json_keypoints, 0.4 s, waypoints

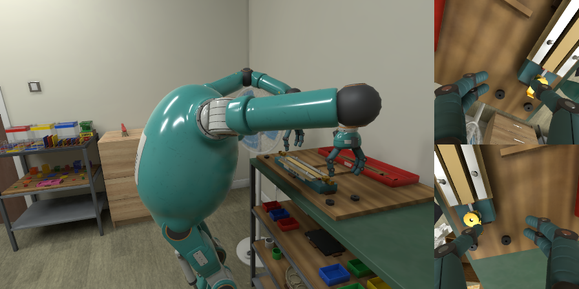R 475 -252 933, 4 0 -100, 99 -16 4, 68, tips 0 -48 146, 12 39 147, -12 36 147. L 482 89 934, 4 1 -100, -91 -41 -3, 69, tips 0 48 146, 12 -38 147, -12 -37 146. Base. Camera -149 -908 1280, 24 93 -28, 96 -26 -4
{"right": {"points": [470.9, -251.5, 1053.3, 431.6, -244.5, 931.8, 518.7, -259.0, 934.9], "thumb": [0.0, -48.2, 145.8], "index": [11.5, 38.7, 146.9], "middle": [-11.5, 36.0, 146.7]}, "left": {"points": [477.4, 88.4, 1054.4, 441.1, 71.0, 932.9, 522.2, 107.3, 936.0], "thumb": [0.0, 48.4, 145.8], "index": [11.5, -38.0, 146.5], "middle": [-11.5, -37.2, 146.5]}, "base": [0.0, 0.0, 0.000]}

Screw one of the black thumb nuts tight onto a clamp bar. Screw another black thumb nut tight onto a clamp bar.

{"right": {"points": [432.0, -276.5, 1053.7, 402.3, -271.3, 933.1, 466.5, -281.9, 934.4], "thumb": [0.0, -31.8, 145.8], "index": [11.5, 27.9, 147.0], "middle": [-11.5, 27.7, 146.7]}, "left": {"points": [438.7, 114.6, 1053.8, 414.7, 97.1, 933.0, 469.4, 133.4, 934.7], "thumb": [0.0, 32.1, 145.9], "index": [11.5, -27.6, 146.6], "middle": [-11.5, -28.9, 146.5]}, "base": [0.1, 0.0, 0.000]}
